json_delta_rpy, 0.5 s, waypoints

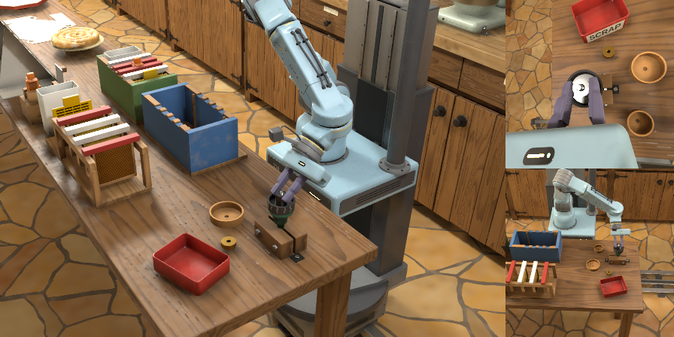R 466 339 950, 75 8 -65, 11 -99 1, 23. Base. Camera 1088 1165 1657, -47 -70 -53, -83 56 0

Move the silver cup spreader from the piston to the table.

{"arm": {"position": {"x": -0.2, "y": 0.8, "z": 14.0}, "rotation": {"roll": 0.0, "pitch": -0.1, "yaw": 0.0}, "grip": 0.00}}
